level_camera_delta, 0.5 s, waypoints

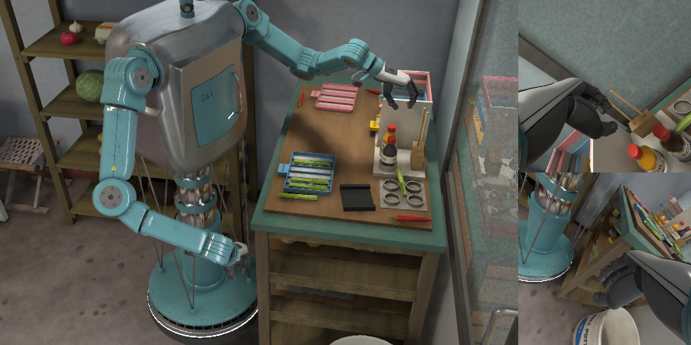R -94 1128 1056, 0 100 0, 48 0 88, 19, tips 15 30 124, 24 64 125, 6 64 126. L 421 817 1451, 30 95 0, -94 29 19, 26, tips 15 -27 124, 24 -68 125, 6 -68 125. Base. Camera 1836, -2 59 81, 100 3 0

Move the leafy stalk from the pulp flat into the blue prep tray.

R500500500500500500501t500500500i500500500m500500500 L493619407495489496503t500502500i500499500m500498500 B500500500
